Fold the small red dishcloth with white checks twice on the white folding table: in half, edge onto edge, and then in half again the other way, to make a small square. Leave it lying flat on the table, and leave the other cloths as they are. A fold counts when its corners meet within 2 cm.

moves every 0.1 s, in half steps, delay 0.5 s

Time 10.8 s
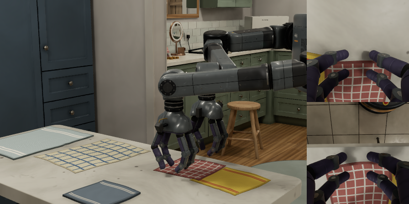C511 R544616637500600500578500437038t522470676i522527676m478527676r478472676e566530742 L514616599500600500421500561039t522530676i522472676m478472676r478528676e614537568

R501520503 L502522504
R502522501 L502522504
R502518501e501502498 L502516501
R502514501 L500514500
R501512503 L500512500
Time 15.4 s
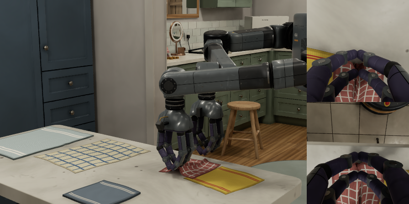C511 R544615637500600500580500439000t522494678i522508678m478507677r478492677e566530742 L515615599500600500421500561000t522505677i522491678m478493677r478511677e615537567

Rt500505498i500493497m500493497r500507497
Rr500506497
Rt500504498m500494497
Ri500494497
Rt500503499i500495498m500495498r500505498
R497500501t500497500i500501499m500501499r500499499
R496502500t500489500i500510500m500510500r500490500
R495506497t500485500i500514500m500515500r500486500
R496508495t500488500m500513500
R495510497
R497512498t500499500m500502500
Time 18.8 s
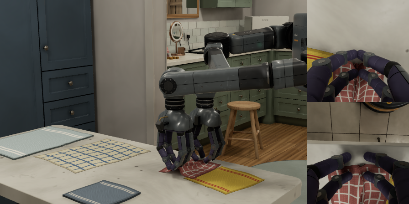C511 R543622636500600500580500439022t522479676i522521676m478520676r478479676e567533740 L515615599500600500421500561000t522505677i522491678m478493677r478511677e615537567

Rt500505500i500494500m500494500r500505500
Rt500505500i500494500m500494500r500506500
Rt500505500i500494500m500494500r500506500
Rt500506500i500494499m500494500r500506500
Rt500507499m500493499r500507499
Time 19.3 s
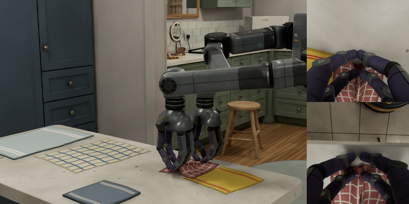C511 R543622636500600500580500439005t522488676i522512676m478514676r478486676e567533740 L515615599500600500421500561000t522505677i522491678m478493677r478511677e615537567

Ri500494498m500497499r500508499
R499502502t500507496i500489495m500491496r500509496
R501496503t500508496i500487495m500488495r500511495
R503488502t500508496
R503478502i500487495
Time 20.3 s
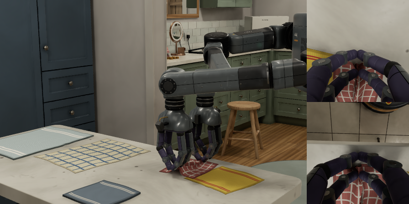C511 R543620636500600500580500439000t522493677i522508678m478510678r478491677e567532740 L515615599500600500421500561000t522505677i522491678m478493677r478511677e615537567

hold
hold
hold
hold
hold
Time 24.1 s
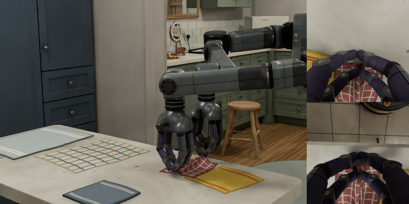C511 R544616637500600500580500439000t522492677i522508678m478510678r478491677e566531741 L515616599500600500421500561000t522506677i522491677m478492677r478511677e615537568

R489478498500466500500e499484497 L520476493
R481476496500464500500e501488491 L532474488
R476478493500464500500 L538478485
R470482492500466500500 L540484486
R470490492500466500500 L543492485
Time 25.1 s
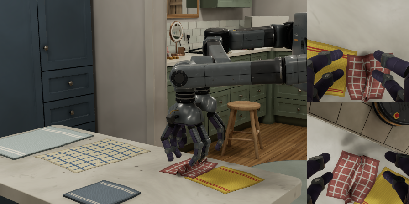C511 R538609635500600500597500474107t522437676i522563676m478563676r478436676e567528739 L524609596500600500421500561060t522540676i522461676m478461676r478540676e624534562

R468504491499466502500 L541504484
R467508493500466500500e509502475 L544506484
R469510494500466500500e509502473 L544510484e543492490
R469512494499466502500e509506473 L541512484
R472516493499464502500 L538514485
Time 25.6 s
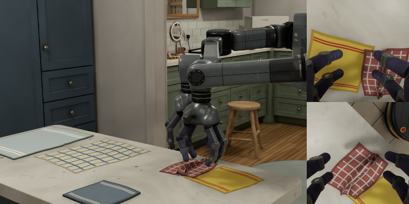C511 R529608633501600501600499508107t522437676i522563676m478563676r478436676e568529733 L536608591500600500421500561060t522540676i522461676m478461676r478540676e635532557

R475522495499464502500 L539522488
R480522495499466502500 L531524490
R486522496500466500500 L521524491
R492518498500466500500 L512520495
R497512501499468502500 L506514497
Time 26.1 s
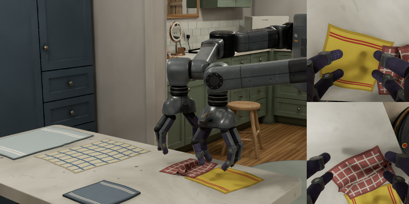C511 R520610631500600500591499540107t522437676i522563676m478563676r478436676e571530725 L547610587500600500421500561060t522540676i522461676m478461676r478540676e647529554

R500506500499480502500 L502506501
hold
L500500500
hold
R500500500
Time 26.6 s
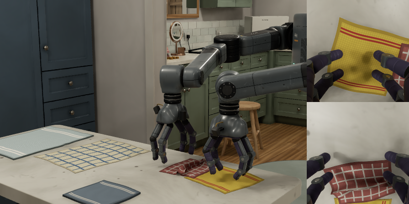C511 R515616630501600501573499569107t522437676i522563676m478563676r478436676e574534719 L555617584500600500421500561060t522540676i522461676m478461676r478540676e653529553

R500508500 L501506503
R500514500 L501512503
R500516500 L500514500
R500516500 L500514500
R500514500 L500514500
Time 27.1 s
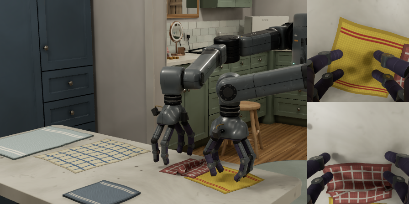C511 R515617629500600500566500575107t522437676i522563676m478563676r478436676e574535719 L555618584500600500421500561060t522540676i522461676m478461676r478540676e653529553

R500510500 L500512500
R496506502 L503506499500498500500
R493506505 L505504496
R487506511500498500500 L507504492500498500500
R482504515500496500500 L509504492500496500500t500500499m500499500
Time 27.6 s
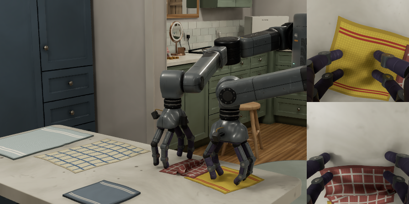C511 R515621629500600500566500575107t522437676i522563676m478563676r478436676e575537718 L555621584500600500421500561060t522540676i522461676m478461676r478540676e653529553

R476504518 L512504491500496500500i500499500
R474504517500498500500 L513504489500496500500
R473504519500496500500 L513504489500496500500i500498500
R475504520 L511504488t500500501
R475504520502498501500 L509504492500498500500m500498501
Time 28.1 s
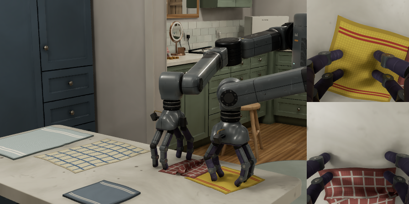C511 R513622630500600500566500575107t522437676i522563676m478564676r478436676e575537717 L556622583500600500420500560059t522540676i522461676m478461676r478540676e653529553

R475504520502498501500r500501501 L506504494
R476504518502498501500m500499501e503492495 L502504497500498500500
R478504518502498501500e502490497 Li500499501r500499501
R482504515e503496499
R490504510e501498503 Li500499501
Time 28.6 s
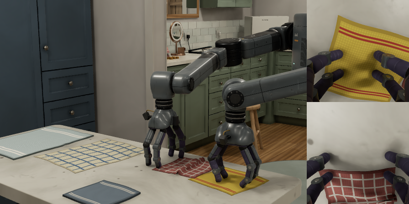C511 R507622634501600499563500577107t522437676i522563676m478564676r478436676e576538717 L559622581500600500418500558060t522540675i522461676m478461675r478540676e657528553

Re498500503 L501506498m500498501e497494501
R495506504
hold
hold
Lr500500499
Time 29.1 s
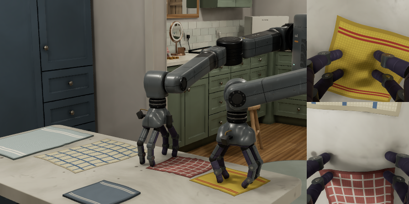C511 R502622638500600500562500579107t522437676i522563676m478564676r478437676e576536715 L559622580500600500418500557061t522540676i522460676m478461676r478539676e658528553

Rm500500499
R496504502t500504500i500496500m500497499r500503499 L500504500t500495500i500504500m500504500r500495500
R498494503t500512500i500488500m500489499r500511499 L500494500t500489500i500511500m500510500r500490500
R498482503500502500500i500488500m500488500r500511500 L500482500t500493498i500510498m500510498r500491498
R502476504499516502500t500509500i500488500m500487500r500513500 L494472503t500497500i500503500m500503500r500498500
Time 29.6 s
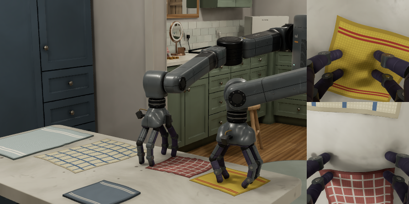C511 R502622639500600500562500579107t522437676i522563676m478563676r478437676e576536715 L559621580500600500418500557061t522540676i522460676m478460676r478539677e658528553

R509476505499530502500t500504500i500488500m500487500r500513500 L486470508500502500500t500496499i500505499m500505499r500496499
R518478506500536500500t500503500i500488500m500488500r500512500 L470472515t500486497i500518495m500517495r500483496
R524480507501538498500t500505500i500488500m500488500r500512500 L457474519t500498500i500503500m500503500r500498500
R529480505501536498500t500511500i500488500m500488500r500512500e485476538 L450480522500502500500t500495499i500508499m500508499r500492499
R534482506501536498500t500512500i500488500m500488500r500512500e488474537 L448484526t500506502i500492503m500492503r500507503
R536486505500536500500t500512500i500495500m500495500r500505500 L448486526500502500500r500505502
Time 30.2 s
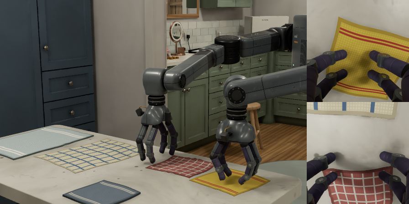C511 R501619639500600500566500575084t522448676i522552676m478552676r478447676e574534719 L559618580500600500418500557043t522531675i522469675m478469675r478530675e658527553

R537490503500536500500t500512500i500495500m500496500r500505500 L447490525
R536494502499538497500t500502499i500495499m500496499r500505499 L446494526500502500500
R536496502499538497500t500509497i500481495m500482495r500519495 L446496526
R537496503501536498500t500501500i500498500m500498500r500502500 L447498525499502502500
R537498503501536498500t500511498i500489497m500489497r500511497e493488519 L448498526
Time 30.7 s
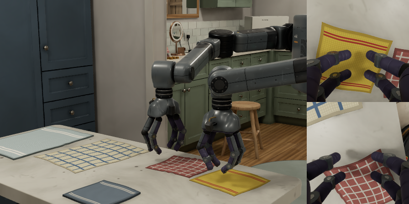C511 R508613641499600500588501548056t522459676i522534676m478534676r478466676e569529729 L548612586500600500419500558028t522524675i522477675m478477674r478523674e647527554

R537500503500536500500t500498502i500509503m500508503r500492503e496486519 L447500527
R537502503500536500500t500499501e495492516 L447502527499502502500
R537506503501536498500e497496512 L447504527
R536508502501538498500e498498511 L449506528
R536510502500538500500i500501500e498498511 L451510529500502500500e453500530
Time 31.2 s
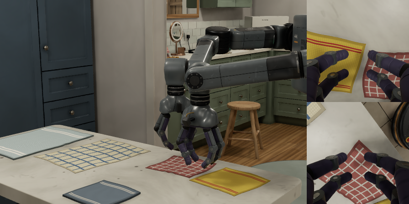C511 R519611641499600500599501514029t522472674i522520673m478521673r478480673e567526737 L532610593501600500420500560037t522528676i522472676m478471676r478528676e631528558

R534516501500536500500e497502510 L453516530e454500531
R527518502498536499500e498506508 L459520527499502502500
R520520502499536497500e498506499 L468524523
R512518500501536498500 L482522515501502503500
R505514499500534500500 L495518509
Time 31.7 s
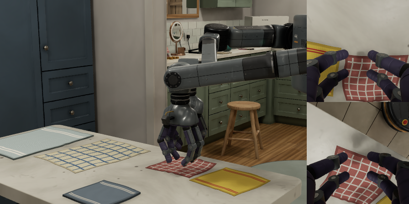C511 R529612642499600500598501478038t522471675i522528676m478528676r478472676e566524742 L518611600500600500420500560037t522528676i522472676m478471676r478528676e616529566

R502506501500520500500
R499500502500506500500
hold
R500500500
R501502498 L500502500
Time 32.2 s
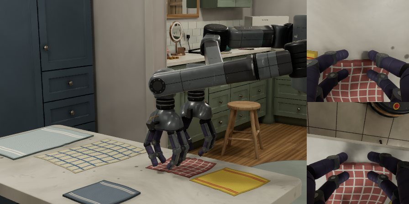C511 R536617642500600500584500445038t522471676i522529676m478528676r478472676e566525743 L508617607501600500422500562037t522528676i522472676m478471676r478528676e606530573

R502506497 L503506499
R501510494 L507510500
R501512494 L505512499
R502512497 L503514499
R500512500 L500514500
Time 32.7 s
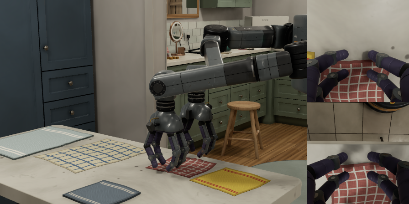C511 R536618642500600500578500438038t522471676i522529676m478528676r478472676e566525743 L508618607500600500422500562037t522528676i522472676m478471676r478528676e606531573

R500512500 L500510500
L500504500
Rr500499500
L500504500
hold
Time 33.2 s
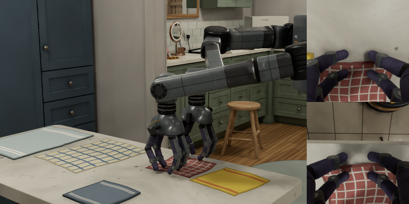C511 R536621641500600500579500438038t522471676i522529676m478528676r478472676e566527742 L509621607500600500422500562037t522528676i522472676m478471676r478528676e606532573

Rt500503500i500496500m500496500r500504500 Lt500496500i500504500m500504500r500496500
R503504499t500504500i500495500 L503504499t500495500i500505500m500505500r500495500
R504504498i500495500m500495500r500505500 L505504496i500505500r500495500
R505504496t500504500i500495500m500495500r500505500 L505504496t500495500i500505500m500505500r500495500
R505504496t500504500i500495500m500495500r500505500 L505504496t500495500i500505500m500505500r500495500
R506504497t500504500i500495500m500496500r500505500 L506504494t500495500i500505500r500495500
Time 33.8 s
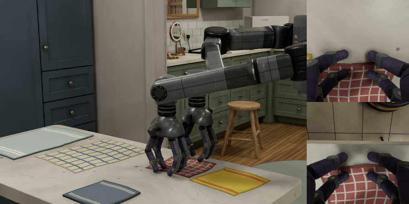C511 R536622641499600500579500438038t522471676i522528676m478528676r478472676e566527742 L509622607500600500422500562037t522528676i522472676m478471676r478528676e606532573

R506504497t500504500i500495500m500496500r500505500 L506504494t500495500i500505500m500505500r500495500
R506504497t500504500i500495500m500496500r500505500 L505504496t500495500i500505500m500504500r500495500
R506504497t500504500i500495500m500496500r500505500 L505504496t500495500i500505500m500504500r500495500
R507504495t500504500i500495500m500496500r500505500 L506504494t500495500i500505500m500505500r500495500
R507504495t500504500i500495500m500496500r500505500 L506504494t500495500i500505500r500494500
